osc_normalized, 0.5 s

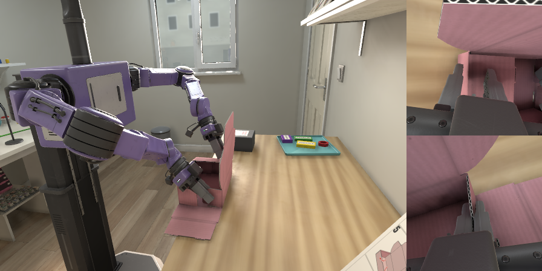R 494 -92 855, 73 -12 -67, -16 -99 0, 7. L 498 123 910, 46 -33 -83, -16 -94 29, 33. Base. Camera 658 -762 1305, -24 91 -33, 97 24 -5

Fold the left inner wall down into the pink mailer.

[0.000, 0.000, 0.000, 0.000, 0.000, 0.000, 1.00, -0.013, -0.045, -0.219, 0.274, -0.215, 0.173, 0.30, 0.000, 0.000, 0.000]
